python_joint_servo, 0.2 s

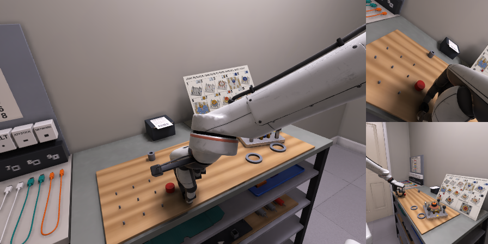R joints -29 -5 127 -57 46 67, 527 156 831, 0 0 -100, 94 -33 1, 8, tips 22 46 176, 22 88 178, 9 61 100, -14 57 90, -30 56 80. Torso joints 332. Base. Camera 187 414 1257, 71 -56 -42, -65 -76 -8
arm.servo_j([-0.498, -0.081, 2.215, -0.991, 0.810, 1.162])
arm.gripper.move(0.008)
arm.move_thumb(0.022, 0.046, 0.176)
arm.move_index(0.022, 0.088, 0.178)
arm.move_middle(0.009, 0.061, 0.100)
arm.move_ring(-0.014, 0.057, 0.090)
arm.move_little(-0.030, 0.056, 0.080)
torso.move(0.332)
base.move(0.000, 0.000, 0.000)

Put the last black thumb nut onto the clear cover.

arm.servo_j([-0.500, -0.083, 2.209, -0.982, 0.821, 1.147])
arm.gripper.move(0.000)
arm.move_thumb(0.022, 0.052, 0.174)
arm.move_index(0.023, 0.082, 0.176)
arm.move_middle(0.009, 0.061, 0.096)
arm.move_ring(-0.014, 0.057, 0.086)
arm.move_little(-0.029, 0.057, 0.077)
